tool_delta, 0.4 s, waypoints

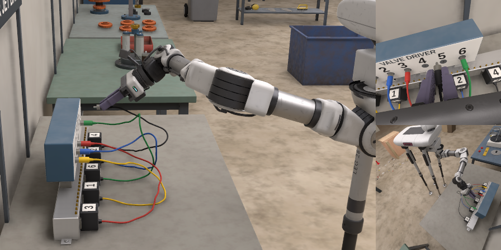R -220 545 1586, -80 60 -8, -10 0 99, 13. Base. Camera 760, 1 35 94, 100 -3 0

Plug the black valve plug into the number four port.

R475457550500500500487 B501499500
